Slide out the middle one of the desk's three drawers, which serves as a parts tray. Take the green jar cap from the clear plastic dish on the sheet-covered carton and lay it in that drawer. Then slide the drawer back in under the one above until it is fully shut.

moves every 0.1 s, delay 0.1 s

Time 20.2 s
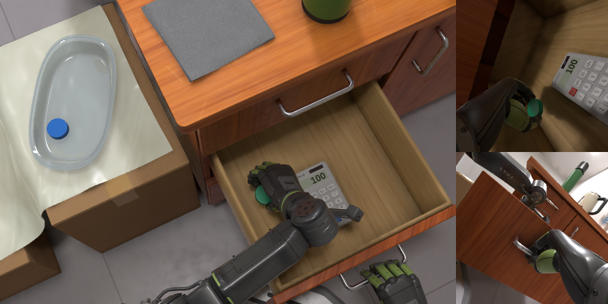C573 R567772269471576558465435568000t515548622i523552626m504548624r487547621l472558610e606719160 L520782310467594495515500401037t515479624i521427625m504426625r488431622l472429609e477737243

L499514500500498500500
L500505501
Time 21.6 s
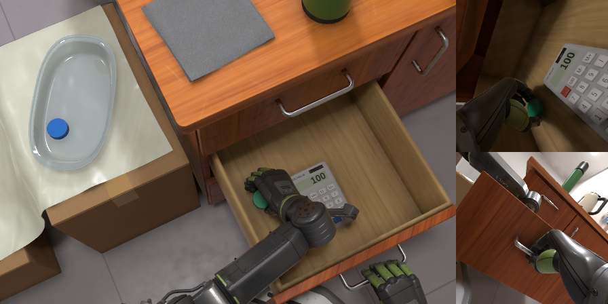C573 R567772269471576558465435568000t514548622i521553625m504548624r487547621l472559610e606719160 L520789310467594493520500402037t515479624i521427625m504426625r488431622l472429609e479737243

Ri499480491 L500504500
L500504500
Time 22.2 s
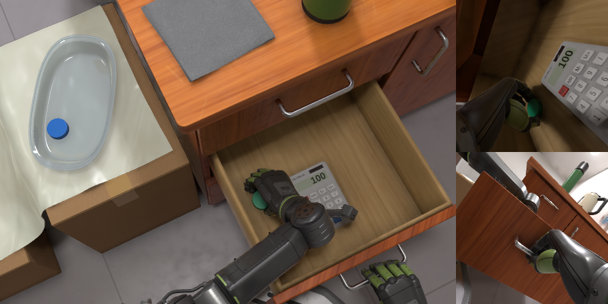C573 R567772269471576558465435567000t514548622i520553626m504548624r487547621l472559610e606719160 L520791311467594494520500402037t515479624i521428625m504426625r488431622l472429609e479737243

R500499500i499480490
L500500501
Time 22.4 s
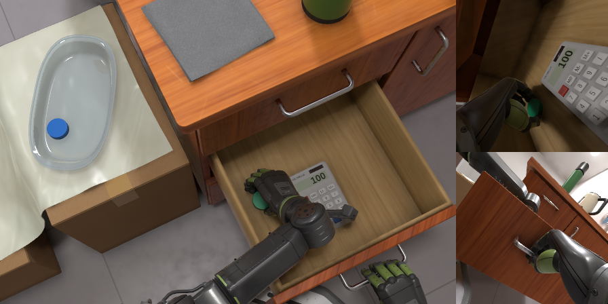C573 R567772269471576558465435567000t514548622i520553626m504548624r487547621l472558609e606720160 L520791310467594493520500402037t514479624i521427625m504426625r488431622l472429609e479737243

hold
Lt502484497m500506499
Lt502485497i500507499
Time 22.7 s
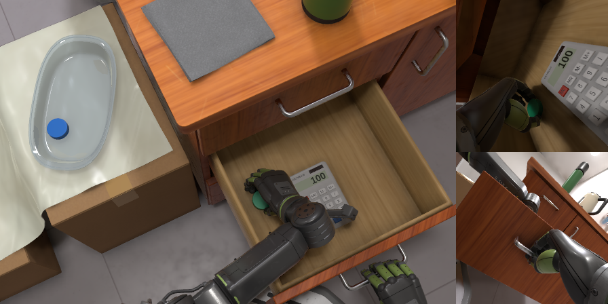C573 R567772269471576558465435567000t514548622i521552625m504548624r487547621l472558609e606720160 L520791310467594493520500402037t514479624i521427625m504426625r488431622l472429609e479737243

Lt501493499i500503500m500503500
Lt500501500i500499500m500500499
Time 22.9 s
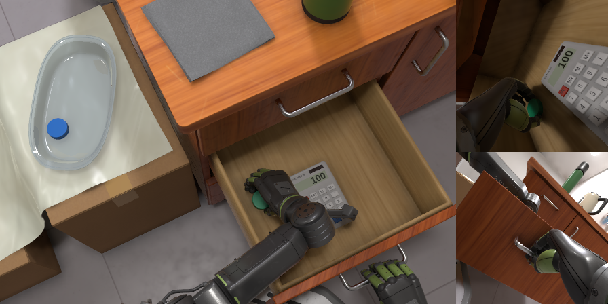C573 R567772269471576558465435567000t514548622i521552625m504548624r487547621l472558609e606720160 L520791310467594493520500402037t515479624i521427625m504425625r488431622l472429609e479737243

Lt500503500i500498500m500498500r500497500l500497500
Lt500505500i500496500m500496500r500495500l500495500
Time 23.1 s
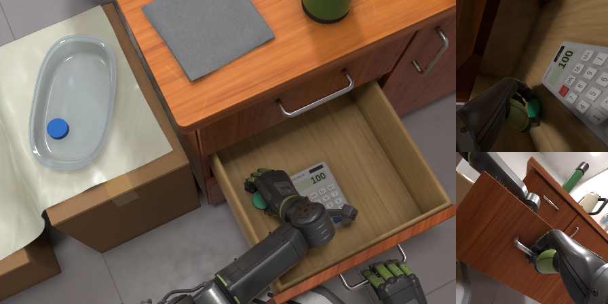C573 R567772269471576558465435567000t514548622i521552625m504548624r487547621l472558609e606720160 L520791310467594493520500402039t515480624i521426625m504425625r488431622l472429609e479737243

Lt500508500i500493500m500493500r500488500l500488500
Li500493500m500495500
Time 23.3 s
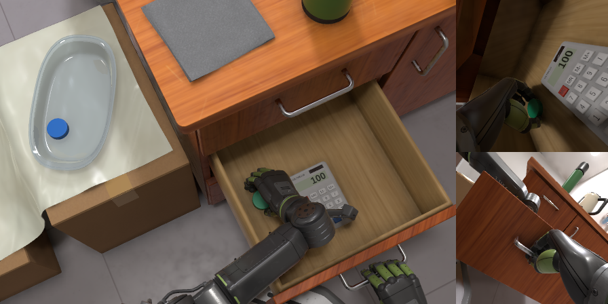C573 R567772269471576558465435567000t514548622i521552625m504548624r487547621l472558609e606720160 L520791310467594493520500402044t515482624i521424625m504422625r488428622l472425609e479737243

Lt500504500i500494500m500498500
Lr500497500
